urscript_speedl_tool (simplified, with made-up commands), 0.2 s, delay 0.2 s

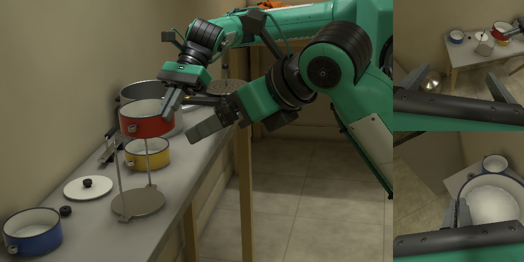R -99 458 1167, -47 63 -62, -78 3 62, 6. L 14 317 767, -66 56 51, 63 4 77, 110. Base. Camera 704, -3 39 92, 100 7 0

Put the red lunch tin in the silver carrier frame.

right: speedl(in_tool([-0.057, 0.026, 0.063, 0.00, 0.00, 0.00]), a=5)
right: rq_move(254)
left: speedl(in_tool([0.000, 0.000, 0.000, 0.00, 0.00, 0.00]), a=5)
left: rq_move(0)
set_base([0.000, 0.000, 0.00])
